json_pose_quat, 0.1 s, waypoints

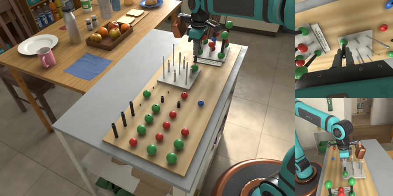R 538 -340 131, 0 0 -100, 0 100 0, 12. Camera 288 502 689, 39 -61 -69, -88 -47 -7
{"arm": {"position": [0.538, -0.340, 0.131], "rotation": [0.001, -0.001, -1.000, -0.001], "gripper": 0.012}}

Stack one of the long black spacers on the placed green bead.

{"arm": {"position": [0.537, -0.340, 0.116], "rotation": [0.001, -0.001, -1.000, 0.001], "gripper": 0.000}}
